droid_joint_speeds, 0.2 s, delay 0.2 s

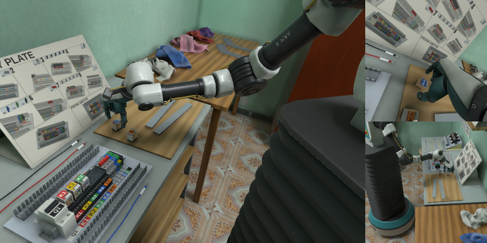R joints -1 35 82 4 -62 63, 400 -548 833, 0 1 -100, 54 -84 -1, 39, tips 15 10 124, 15 84 126, 6 44 74, -10 40 66, -22 39 60. Torso joints 441. Base. Camera 452 144 1322, -33 -75 -57, -94 33 11

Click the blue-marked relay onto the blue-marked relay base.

[-0.31, 0.45, 0.16, 0.91, 0.64, -1.08, 0.59, 0.000, 0.000, 0.000, 0.000, 0.000, 0.000, 0.000, 0.000, 0.000, 0.000, 0.000, 0.000, 0.000, 0.000, 0.000, 0.000, 0.000, 0.000, 0.00]
